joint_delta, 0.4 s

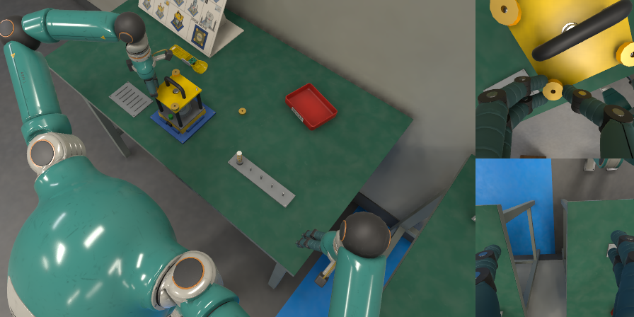R joints 115 127 -55 119 122 -108 -62, 322 -427 203, 1 1 -100, 0 100 1, 126, tips 0 -75 146, 12 74 147, -12 74 147. L joints 146 92 -91 121 -64 95 -63, 420 256 151, 0 1 -100, -52 -85 -1, 15, tips 0 17 144, 12 -16 146, -12 -15 146. Torso joints 322. Base. Camera 98 -376 968, 33 31 -89, 65 -76 -2

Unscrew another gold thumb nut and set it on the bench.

R501500502499501498500500i500500500 L532498463492509491996485t500482491i500515494m500514494 T499 B500500500
